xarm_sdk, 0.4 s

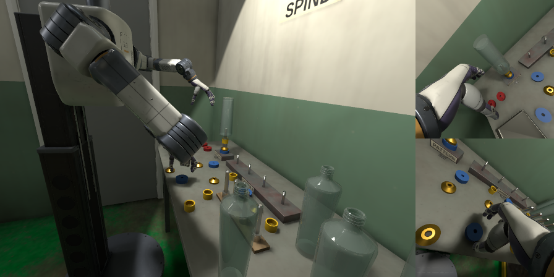R 319 16 783, 0 0 -100, 100 0 0, 74, tips 15 2 124, 24 91 126, 6 92 125, -10 40 66, -21 40 59. L 439 340 1034, 0 0 -100, -100 0 0, 96, tips 15 12 123, 21 -106 124, 4 -106 125, -13 -107 122, -28 -104 102. Base. Camera 304 -748 1166, 15 94 -30, 99 -15 4
right.set_servo_cartesian([318.5, 15.5, 783.0, -179.9, 0.1, 90.0])
right.set_gripper_position(657)
right.move_thumb(15.3, 2.2, 124.3)
right.move_index(23.8, 91.2, 125.5)
right.move_middle(6.0, 91.6, 125.3)
right.move_ring(-9.9, 39.7, 66.0)
right.move_little(-21.2, 39.5, 59.2)
left.set_servo_cartesian([438.7, 339.7, 1033.5, -179.9, 0.1, -90.0])
left.set_gripper_position(850)
left.move_thumb(15.1, 12.0, 123.1)
left.move_index(21.1, -105.7, 124.2)
left.move_middle(4.0, -106.2, 125.3)
left.move_ring(-12.5, -106.9, 121.6)
left.move_little(-28.2, -104.4, 102.2)
base.move(0.0, 0.0, 0.0)

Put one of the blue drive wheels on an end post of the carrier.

right.set_servo_cartesian([316.9, 17.8, 760.1, -179.8, -0.1, 90.1])
right.set_gripper_position(654)
right.move_thumb(15.3, 2.2, 124.2)
right.move_index(23.8, 91.7, 125.5)
right.move_middle(6.0, 91.4, 125.3)
right.move_ring(-10.0, 39.8, 65.7)
right.move_little(-21.1, 39.5, 59.2)
left.set_servo_cartesian([438.7, 339.6, 1033.5, -179.9, 0.1, -90.0])
left.move_thumb(15.0, 12.0, 123.1)
base.move(-0.2, -0.1, 0.0)
